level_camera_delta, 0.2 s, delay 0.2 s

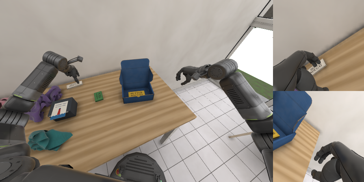R 277 393 433, -7 98 17, -37 -18 91, 24, tips 15 28 125, 24 67 126, 6 66 126, -10 40 66, -22 39 60. L -430 426 507, 0 100 -1, 46 -1 -89, 67, tips 15 -6 125, 24 -88 126, 6 -88 125, -10 -40 66, -21 -39 59. Base. Head 10 45. Camera 1357, -1 75 67, 100 1 0

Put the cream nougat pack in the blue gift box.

R500500500500500500501t500499500i501500500m500500500r500500500l501500500 L416529549500494500501t500500500i500500500m500500500r500501500l500500500 B500500500 E499500
